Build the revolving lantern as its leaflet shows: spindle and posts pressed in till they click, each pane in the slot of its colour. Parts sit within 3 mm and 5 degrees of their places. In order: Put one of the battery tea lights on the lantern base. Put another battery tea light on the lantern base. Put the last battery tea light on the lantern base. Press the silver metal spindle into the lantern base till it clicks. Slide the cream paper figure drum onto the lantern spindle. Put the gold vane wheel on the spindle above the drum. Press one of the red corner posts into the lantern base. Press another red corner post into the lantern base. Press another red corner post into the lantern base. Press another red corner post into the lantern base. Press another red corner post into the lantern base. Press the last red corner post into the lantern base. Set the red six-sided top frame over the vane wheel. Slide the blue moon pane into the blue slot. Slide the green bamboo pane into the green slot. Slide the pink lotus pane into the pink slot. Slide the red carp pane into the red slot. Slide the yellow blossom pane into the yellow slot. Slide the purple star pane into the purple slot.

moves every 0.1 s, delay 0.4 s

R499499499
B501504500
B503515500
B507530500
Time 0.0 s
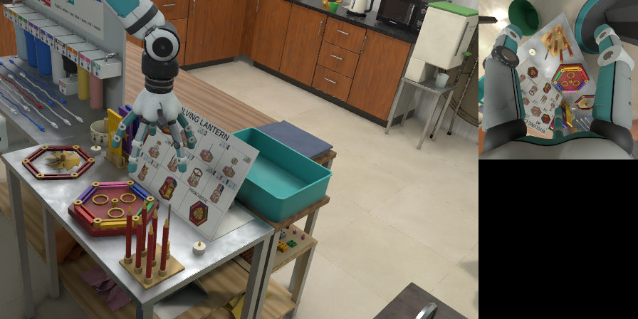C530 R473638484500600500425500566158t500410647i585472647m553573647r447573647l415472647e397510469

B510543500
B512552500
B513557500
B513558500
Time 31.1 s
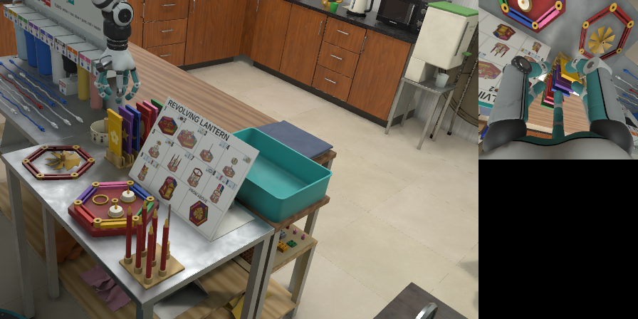C530 R430655585500600500469500595049t500468647i531490646m519526646r481526646l469490646e376521537

R509522458500511500500
R507522464500509500500
R505521471500508500500
R503519481499507500500
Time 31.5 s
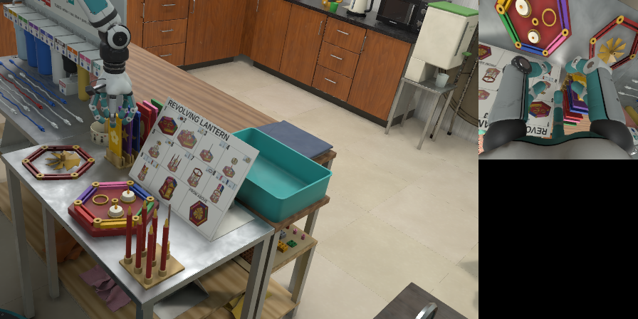C530 R433666562500600500489500599049t500468647i531490646m519526646r481526646l469490646e382521529

R502517488499505499500
R501512494500503499500
R500507496
R500503498
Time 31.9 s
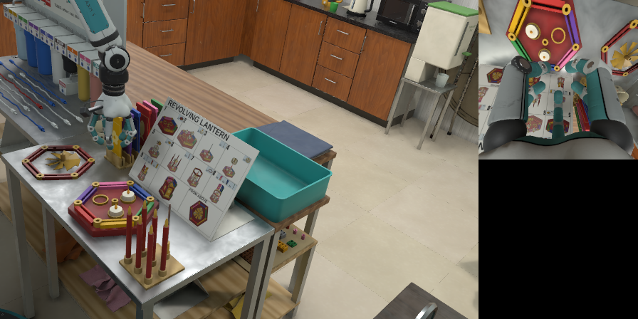C530 R435674550499600501501499600049t500467647i531490646m519526646r481526646l469490646e387524526

hold
hold
hold
hold
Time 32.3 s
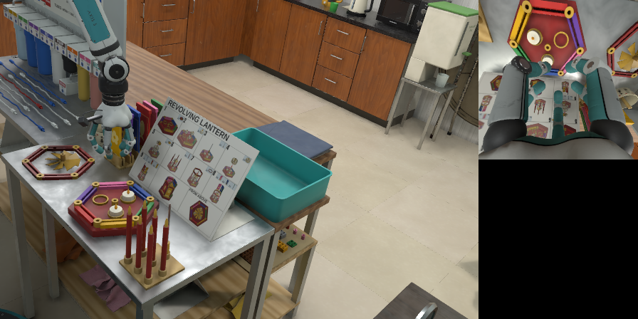C530 R435679548500600501504499600049t500468647i531490646m519526646r481526646l469490646e391527526

hold
R499500500
hold
R499499500
hold
R499499499
hold
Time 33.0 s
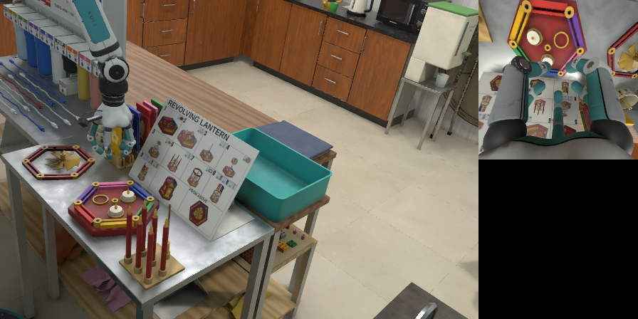C530 R435680549500600500504500600049t500467647i531490646m519526646r481526646l469490646e391528527

R500497502
R502494506
R505489514500501500500
R508486521
R511482530
R513478536500501500500
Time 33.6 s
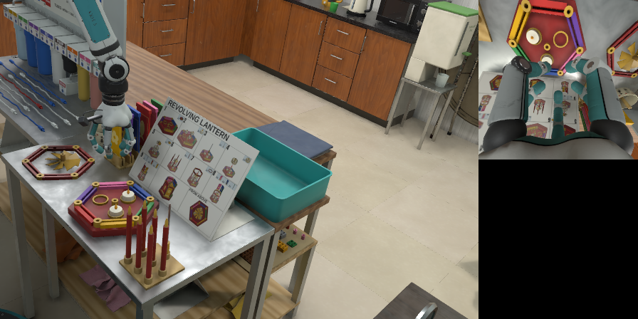C530 R436678550500600500504500600049t500467647i531490646m519526646r481526646l469490646e391527527

R514476541
R514476543500502500500
R513477544
R513478545501502500500
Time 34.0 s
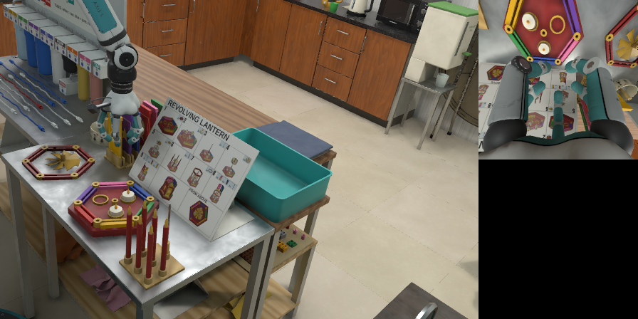C530 R440673560500600500505500600049t500467647i531490646m519526646r481526646l469490646e389527529

R512479546501503500500
R511480547500504500500
R510481547500503500500
R509482547501503500500
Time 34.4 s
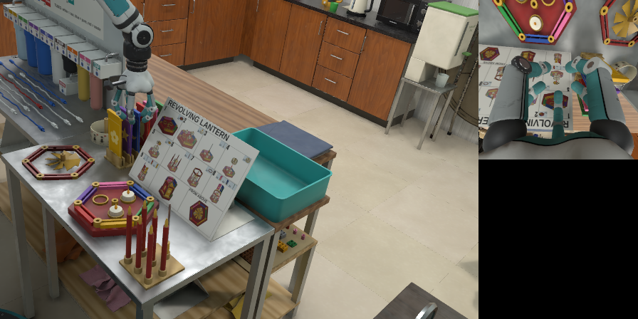C530 R447662581500600500508500600049t500468647i531490646m519526646r481526646l469490646e387529537

R508485545501503500500
R507489542
R505492537500501499500
R503494532501501499500
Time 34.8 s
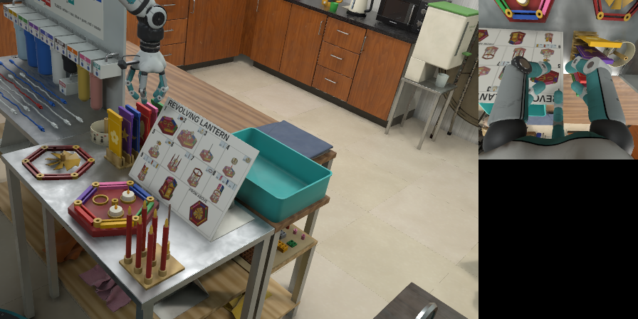C530 R453654601499600500513500599049t500467647i531490646m519526646r481526646l469490646e388536545

R502496525501501500500
R502497519
R501498512
R501499506
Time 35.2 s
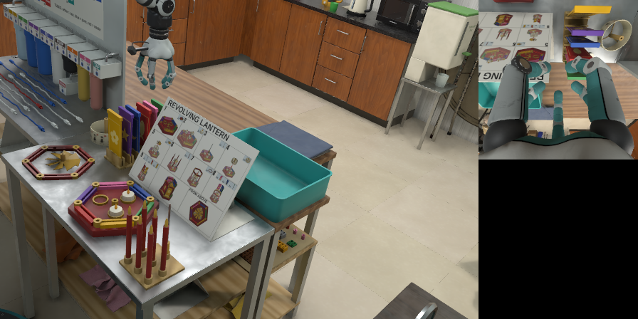C530 R456650618500600500515500599049t500467647i531490646m519526646r481526646l469490646e390544553

hold
R500500500
hold
hold
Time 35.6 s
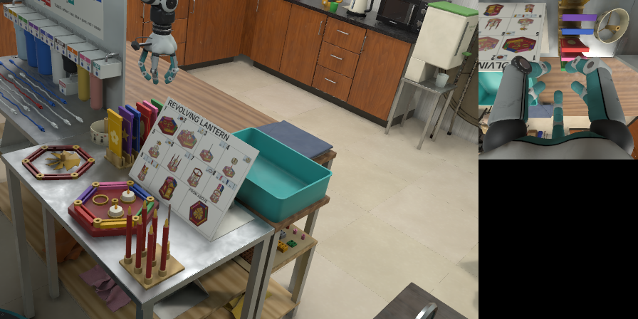C530 R456650624500600500516500599049t500468647i531490646m519526646r481526646l469490646e390549556

hold
hold
hold
R501498498500501500500
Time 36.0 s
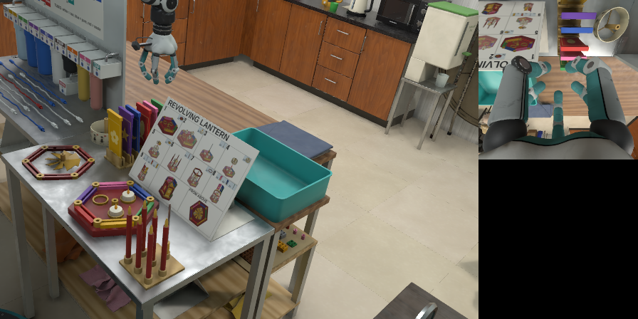C530 R456650625500600500516500599049t500468647i531490646m519526646r481526646l469490646e391550556

hold
R500499498
hold
R500499498
hold
R499499499t500503500i497501500m498498500r502497500l503501500
R498499500500502500500t500505500i494502500m496495500r503496500l506502500
R495503505501505499500t500505500i496502500m494493500
R489510512502508498500t500505500i496502500m497496500r503496500l504501500
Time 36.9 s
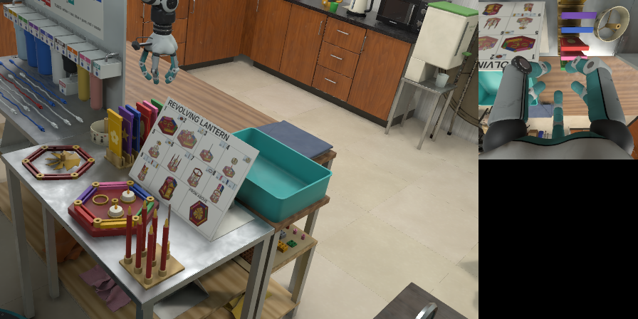C530 R457650625500600500517500599049t500468647i531490646m519526646r481526646l469490646e391550556

R481517520502511498500t500505500i496502500m497496500r503496500l504501500
R475523528503513498500t500501500i499500500m500499500r500499500l501500500
R471529532504515498500t500504499i494502498m496494498r503495498l506502498
R469533531504515498500t500501500i499500500m500499500r501499500l501500500
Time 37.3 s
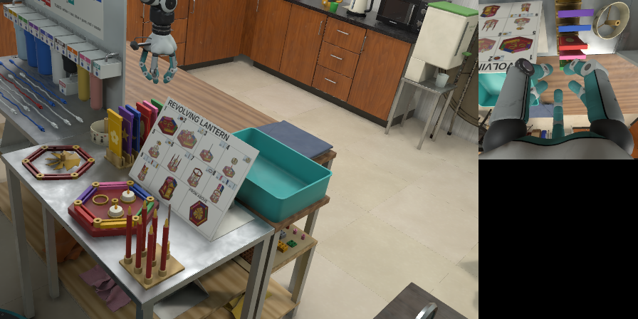C530 R455651626501600501522499598038t500473647i527491646m515521646r484523646l474492646e390550557

R470535529504515498500t500502499i498501499m499498499r502498499l502501499
R472537527504515498500t500506498i492502497m495494497r505493497l508502497
R474541524504515499500t500499500i501500500m500501500r500500501l499500500
R477545521504514499500t500502499i496501499m498497499r502497499l503501499
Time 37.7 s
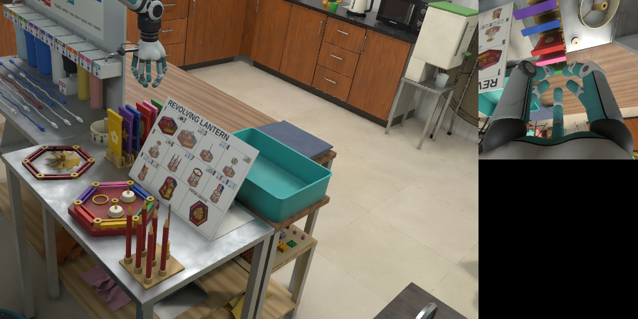C530 R444664641505600504543494590028t500477646i522493646m512517646r486518646l478493646e385556565

R484548516504514499500t500497501i503499502m503504502r498503502l496499502
R492548510505514499500t500498501
R500545503505513500500
R506540498504511500500
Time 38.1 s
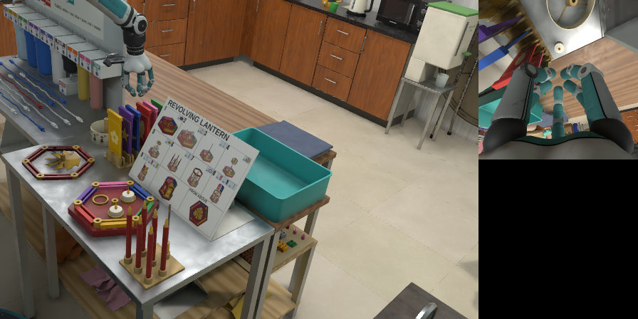C530 R433682653508599508562489578024t500479645i520494645m511515645r488516645l481494645e381568573

R510532495503508500500t500496500i505498500m503504500r497504500l496499500
R510524495503506500500t500492500i508497500m505506500r495507500l493498500
R507516495t500490500i510497500m506508500r494508500l491497500
R504510496501502499500
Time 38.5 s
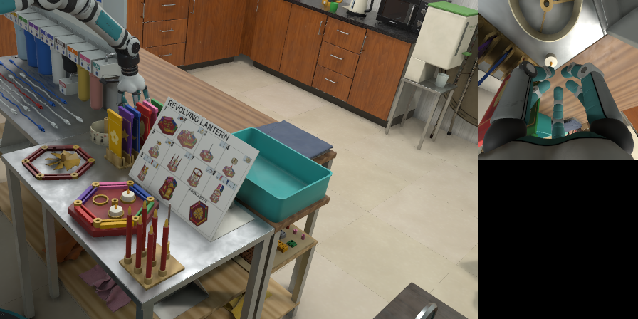C530 R432702656511599511575485564029t500477646i521493646m513518646r487518646l478493646e382583576

R502505498
R501502498r499502500
hold
hold
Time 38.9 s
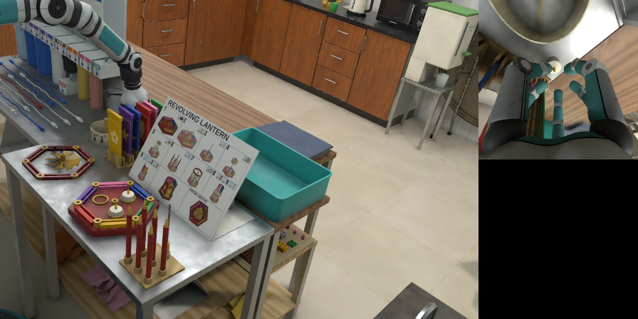C530 R435710655512598513579483559048t500467646i530490646m519525646r482525646l470490646e383590575

hold
R500503499
R499508499500500501500
R499515499
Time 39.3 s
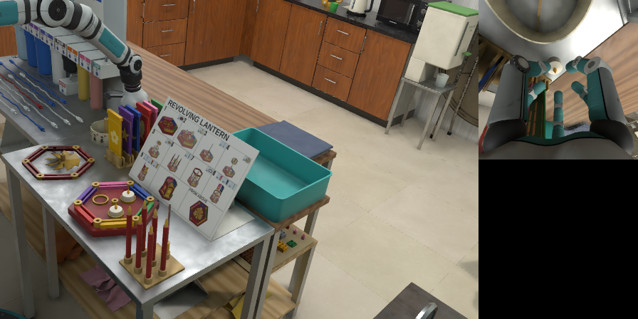C530 R435711654512598513579483559051t500466646i532490646m520527646r481527646l469490646e383590575

R500519499
R500520499
R500516499t500501500i499500500m499499500r501499500l501500500
R500510498t500504500i496501500m497497500r503496500l504501500
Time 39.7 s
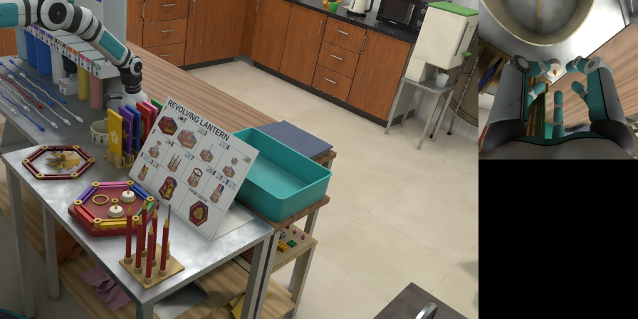C530 R435715655511599513579483559051t500466646i532490646m520527646r481527646l468490646e383595575

R500506498
Rt500504500i496501500m498497500r503496500l503501500
Rt500504500i496501500m498496500r503496500l503502500
Rt500504500i496501500m498496500r503496500l503502501
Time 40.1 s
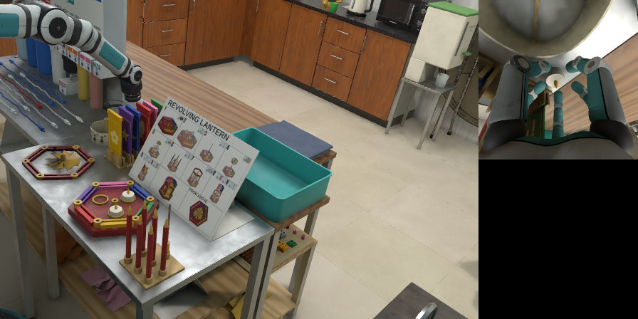C530 R435721655511599512579483559050t500467646i532490646m519526646r481527646l470490646e383602575

Rt500504500i496501500m498497500r503496500l503501500
Rt500504500i496502500m497497500r503496500l504501500
Rt500504500i496502500m497497500r503495500l505501500
Rt500499500i495502500m497496500r500499499
